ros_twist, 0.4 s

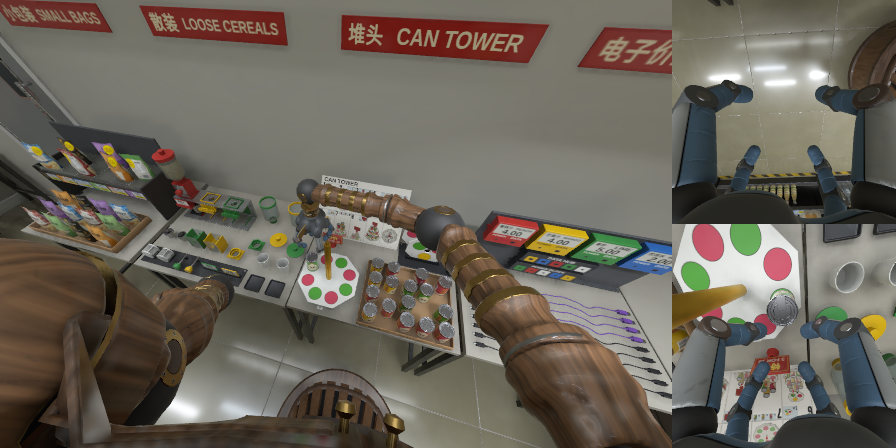R 640 239 153, 0 0 -100, 81 58 0, 71, tips 0 -45 179, 45 0 179, 0 45 179, -45 0 179. L 79 782 26, 0 0 -100, 64 -77 0, 120, tips 0 70 179, 69 0 179, 0 -69 179, -69 0 179. Base. Camera 111 23 934, 63 15 -76, 23 -97 0

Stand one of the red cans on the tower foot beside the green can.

right_twist: {linear: {x: 0.043, y: -0.190, z: 0.081}, angular: {x: 0.00, y: 0.00, z: -0.01}}
right_gripper: {position: 0.072}
right_thumb: {thumb_x: 0.000, thumb_y: 0.000, thumb_z: 0.000}
right_index: {index_x: 0.000, index_y: 0.000, index_z: 0.000}
right_middle: {middle_x: 0.000, middle_y: 0.000, middle_z: 0.000}
right_ring: {ring_x: 0.000, ring_y: 0.000, ring_z: 0.000}
left_twist: {linear: {x: 0.000, y: -0.001, z: 0.001}, angular: {x: 0.00, y: 0.00, z: 0.00}}
left_gripper: {position: 0.121}
left_thumb: {thumb_x: 0.000, thumb_y: 0.000, thumb_z: 0.000}
left_index: {index_x: 0.000, index_y: 0.000, index_z: 0.000}
left_middle: {middle_x: 0.000, middle_y: 0.000, middle_z: 0.000}
left_ring: {ring_x: 0.000, ring_y: 0.000, ring_z: 0.000}
cmd_vel: {linear: {x: 0.000, y: 0.000}, angular: {z: 0.000}}
